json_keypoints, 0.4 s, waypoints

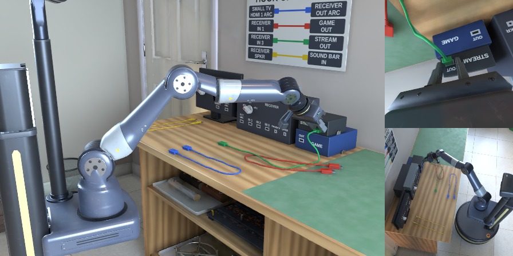R 800 -156 108, 73 15 -66, -20 98 0, 33. Base. Camera -114 -1179 478, 38 89 -27, 92 -40 -1
{"arm": {"points": [712.2, -173.9, 187.6, 805.5, -181.7, 108.1, 794.7, -130.2, 107.8]}, "base": [0.0, 0.0, 0.000]}

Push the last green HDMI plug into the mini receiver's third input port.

{"arm": {"points": [683.0, -180.7, 196.5, 776.8, -182.0, 117.1, 762.6, -131.3, 117.0]}, "base": [0.2, 0.0, 0.000]}
